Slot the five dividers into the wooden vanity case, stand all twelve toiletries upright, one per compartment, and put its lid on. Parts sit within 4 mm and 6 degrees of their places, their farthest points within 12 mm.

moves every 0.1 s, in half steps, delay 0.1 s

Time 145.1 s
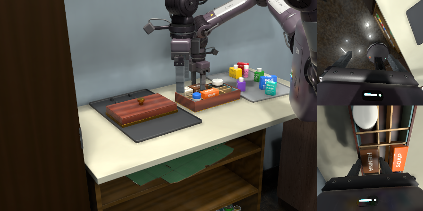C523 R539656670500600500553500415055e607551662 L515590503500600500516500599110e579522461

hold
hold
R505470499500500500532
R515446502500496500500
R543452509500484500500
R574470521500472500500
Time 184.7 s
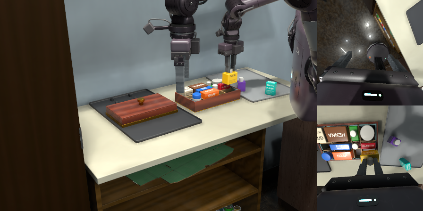C523 R574637669500600501583499556020e645543660 L515591503500600500516500599110e579522461

hold
R502498497500502500500
hold
hold
R502520497
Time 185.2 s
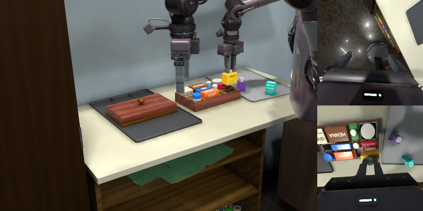C523 R574637668500600500585500553020e645544660 L515590503500600500516500599110e579522461

R502542497
R504550498
R503550499
R503550499
R502546497
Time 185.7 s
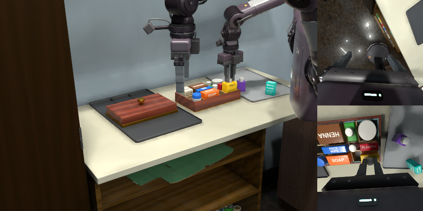C523 R574649668500600500585500553020e643549663 L515590503500600500516500599110e579522461

R502530497
R503512499502500501505
hold
R502500497500500500500
hold
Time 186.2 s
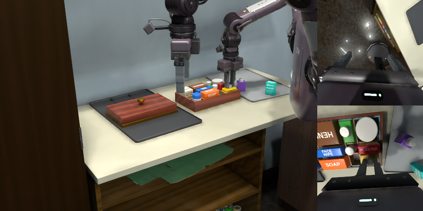C523 R574654668500600500585500553020e641552666 L515590503500600500516500599110e579522461

hold
R503498499
hold
hold
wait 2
R503474502500502500506
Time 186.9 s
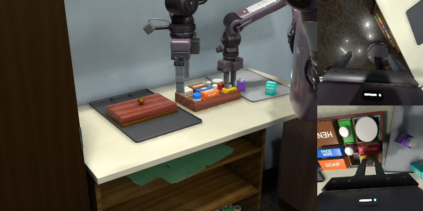C523 R574655668500600500585500553025e641552666 L515590503500600500516500599110e579522461

R509452508500506500500
R524456526500516500500
R540476547500528500500
R544492559500534500500
R545502562500536500500
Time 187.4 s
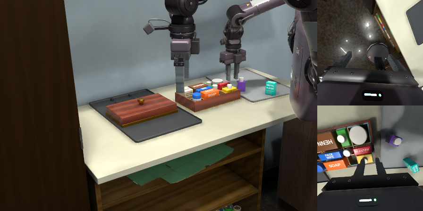C523 R579647674500600500591500542031e647547662 L515590502500600500516500599110e579522461

R545504562500536500500
R542504558502534501500
R536502545503528499500
R528500531501520498500
R516500516500510500500
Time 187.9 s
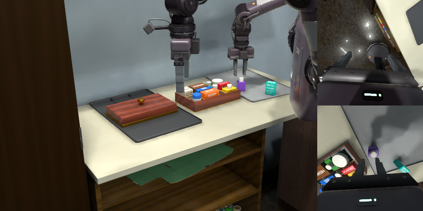C523 R590648690500600500599500511031e652546660 L515590503500600500516500599110e579522461

hold
hold
hold
R504510498500502500500
R504522498
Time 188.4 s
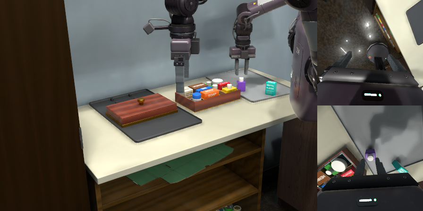C523 R592649693500600500600500507031e652547660 L515590503500600500516500599110e579522461

R501526498
R501522498502500501497
R502516497
R502510497500500500500
hold
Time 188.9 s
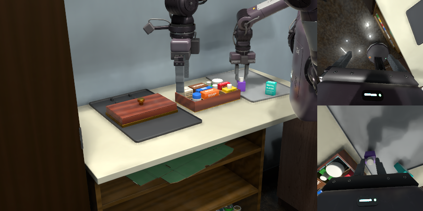C523 R592655693500600500600500506031e651549662 L515590503500600500516500599110e579522461

hold
R501498498500500500497
hold
R504498498500500500497
hold
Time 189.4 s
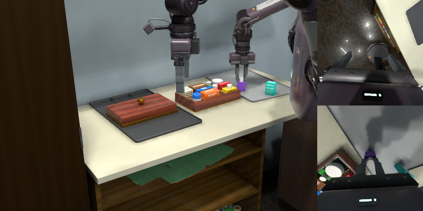C523 R592656693500600500600500506022e651550662 L515590503500600500516500599110e579522461

R501496498500500500497
hold
hold
R502472497502500501497
R502444497
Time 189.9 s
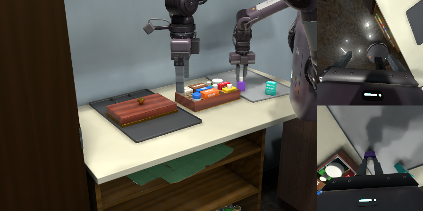C523 R592655693500600500600500506020e651550662 L515590503500600500516500599110e579522461

R500422496
R498416492500504500500
R488432481500516500500
R476458470498528499500
R469480463498534499500
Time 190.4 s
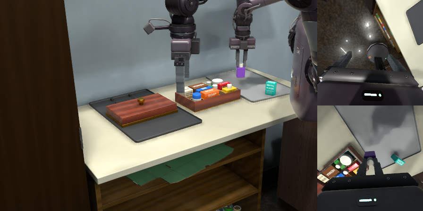C523 R590636690500600501600500497020e654543657 L515590503500600500516500599110e579522461

R470494461500536500500
R470500461500536500500e480500507
R470500461500536500500e472492504
R470500461500536500500e474498508
R468500460500536500500e474500508
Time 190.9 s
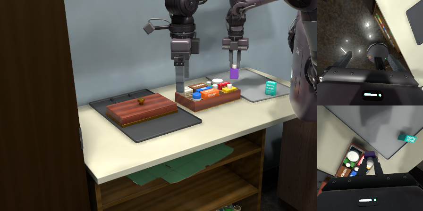C523 R580635680500600500593500464020e650543658 L515590503500600500516500599110e579522461

R470502461500536500500e472496504
R469500463500534500500e473500507
R469500463499534502500e474510512
R470500461499536502500e473512514
R471500462500536500500e468500507
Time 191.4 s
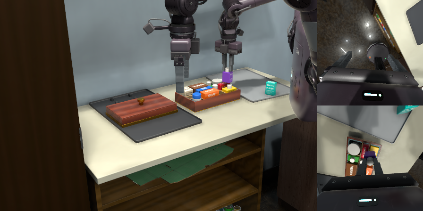C523 R570636669500600500573500432020e642544661 L515590503500600500516500599110e579522461

R471500462500534500500e463488499
R475500467500528500500e468492499
R482498475500522500500e476500502
R489498484499514502500e485502502
R494498490499510502500
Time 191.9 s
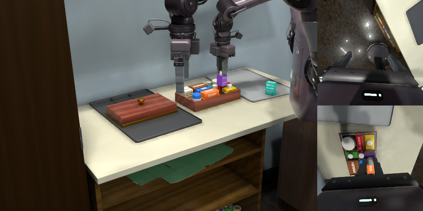C523 R564636662501600500555500417020e636543661 L514591503500600500516500599110e579522461

R499498495
hold
hold
R502520497502498501500
R501542498
R501550498500498500500
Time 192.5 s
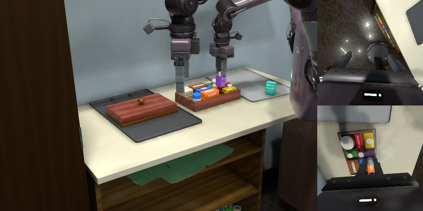C523 R563638661500600500553500415020e635544662 L515590503500600500516500599110e579522461

R501550498
R503550499
R504546498
R504528498
R501510498501500503505
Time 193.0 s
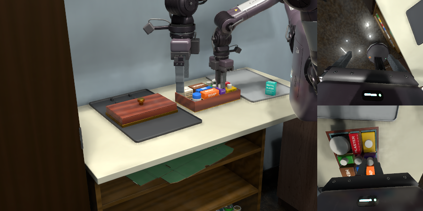C523 R563653661500600500554500416020e630550666 L515590503500600500516500599110e579522461

R501502498
R504500498500500500500
hold
hold
hold
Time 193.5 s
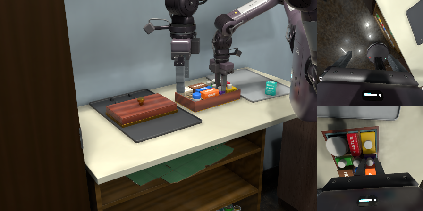C523 R563655661499600500554500416025e630551666 L515590503500600500516500599110e579522461

hold
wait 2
R505474499500500500529
R515452502500498500500
R548456510500490500500e548476482
R580474517500486500500e570474476
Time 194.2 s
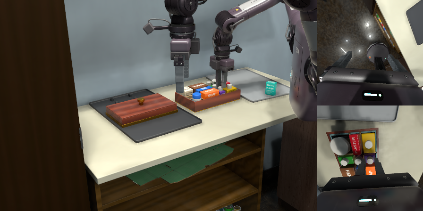C523 R564650661499600500554500416025e633549665 L514590503500600500516500599110e579522461

R596490522500484500500e575470468
R600500524501482498500
R600506524501482498500
R597506525500482500500
R597504525500482500500e558482453
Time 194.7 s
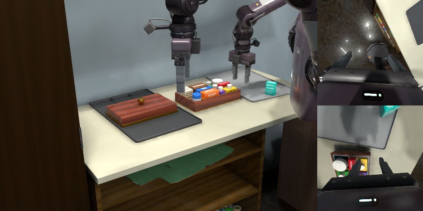C523 R592648669500600500568500427054e657539652 L515590503500600500516500599110e579522461

R600502524501482498500e567504461
R600502524501482498500e575524468
R596504522501484498500e571530470
R579504519501486498500e556526473
R557502513500488500500e532512477
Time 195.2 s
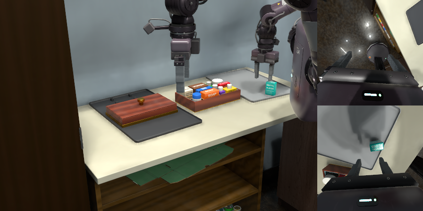C523 R616649675500600500578500438054e673542643 L515590503500600500516500599110e579522461

R531500507
hold
hold
hold
R503514499
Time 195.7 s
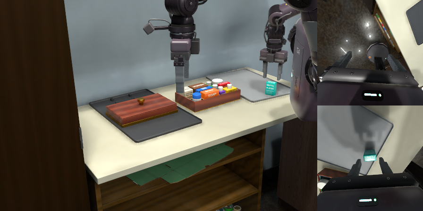C523 R623649677500600500582500442054e678544640 L514591503500600500516500599110e579522461

R503528499
R503524499
R501512498500500500497
hold
R501500498
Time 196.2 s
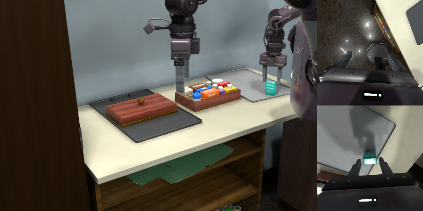C523 R623655677500600500582500442054e677545642 L515590503500600500516500599110e579522461

hold
R501498498502500501497
hold
R502498497500500500497
hold
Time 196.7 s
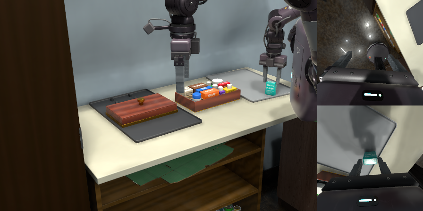C523 R623655677500600500582500442045e677545642 L515590503500600500516500599110e579522461

R501498498500500500497
hold
R503498499500500500497
hold
R502498497
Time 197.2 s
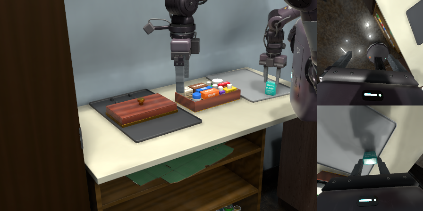C523 R623655678500600500582500442043e677545642 L515590503500600500516500599110e579522461

hold
R501484498
R501460498e509494485
R502436497e519504479
R499418495500498500500e520500475
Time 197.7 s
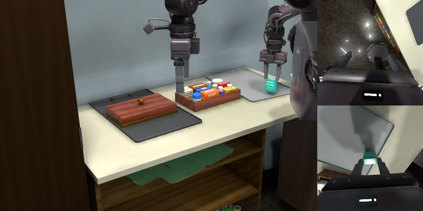C523 R623649678500600500582500442043e678544641 L515590503500600500516500599110e579522461

R480422491500492500500e502490489
R447444483500480500500
R421470476500472500500
R408490475500468500500
R404500473500464500500e436498557
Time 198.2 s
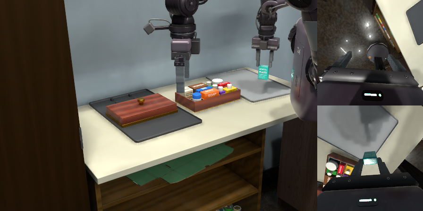C523 R610634674500600501590500456043e676543641 L515591503500600500516500599110e578522461

R405502472500464500500e428498555
R404500469500464500500e423504555
R404500469499464502500e417500546
R405500472499466502500e407484531
R402500472500466500500e401486525
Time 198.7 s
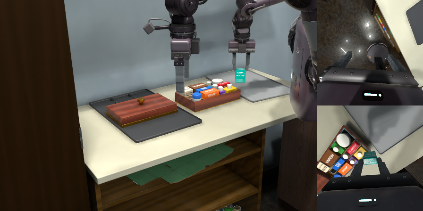C523 R583635666500600500599500490043e656543656 L515590503500600500516500599110e579522461

R403500471502464501500e402494521
R405500472501464503500e404492508
R405500472499464502500e401494502
R403500471499464502500e398492491
R405500472502464501500
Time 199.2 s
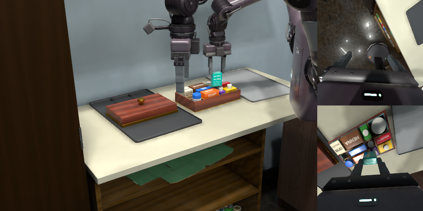C523 R556635659501600500597499524043e629540659 L515590503500600500516500599110e579522461

R403498471502464501500
R414498472499468502500e414502477
R433498479499476502500e434516489
R456498488501484503500e455516494
R478498494501490503500e473512498
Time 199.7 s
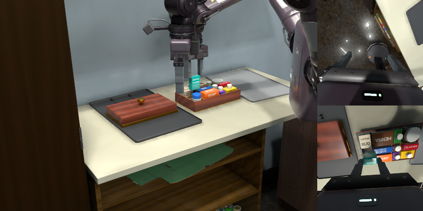C523 R532636652501600500586499550043e606539653 L514591502500600500516500599110e579522461

R493498496e484508500
Re489506498
R503498499500500500500
hold
hold
hold
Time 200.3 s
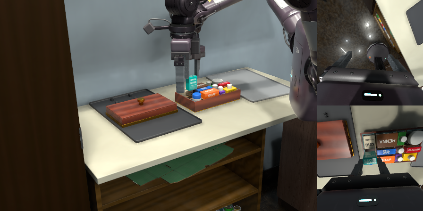C523 R530636652500600500585500553043e603540654 L515590503500600500516500599110e579522461

hold
R503498499
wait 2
R503518499498500499500
R503538499497500498500
R503546499
R503544499
